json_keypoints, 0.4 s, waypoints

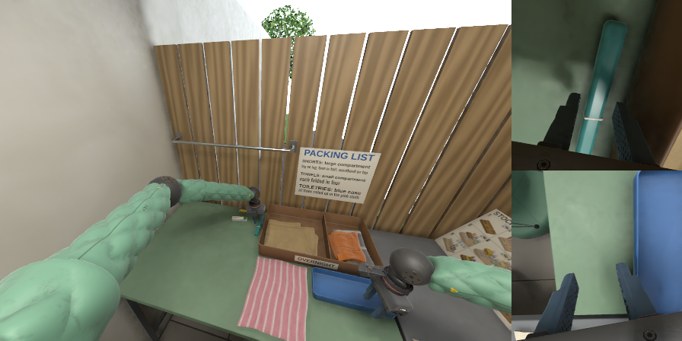R 524 -266 188, -3 18 -98, 98 17 0, 42. L 948 206 37, -1 -17 -98, -2 -98 17, 36. Base. Camera 154 20 822, 86 22 -46, 25 -97 0
{"right": {"points": [527.5, -287.3, 306.3, 493.7, -271.7, 188.2, 554.4, -260.9, 188.3]}, "left": {"points": [948.7, 227.1, 155.2, 947.4, 178.6, 42.0, 948.7, 233.6, 32.2]}, "base": [0.0, 0.0, 0.000]}

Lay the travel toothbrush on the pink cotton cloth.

{"right": {"points": [527.6, -287.6, 306.2, 493.8, -271.9, 188.0, 554.5, -261.1, 188.2]}, "left": {"points": [948.8, 225.3, 137.8, 947.7, 176.8, 24.5, 948.5, 231.9, 14.8]}, "base": [0.1, -0.2, 0.000]}
